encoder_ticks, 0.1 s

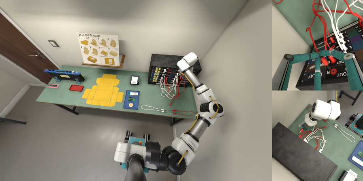R joints 104 41 -88 79 72 -102 3, 732 -398 1131, 23 -34 -91, 86 51 2, 0, tips 0 -2 199, 9 6 199, -4 3 201. Torso joints 349. Base. Camera 78 2 1858, 50 8 -86, 16 -99 -1
3233,2519,1041,2942,2869,891,2080,0,0,-2,199,9,6,199,-4,3,201,349,0,0,2048

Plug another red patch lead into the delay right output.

3233,2519,1042,2942,2869,890,2080,43,0,24,187,-20,-12,184,31,-18,181,349,0,0,2048
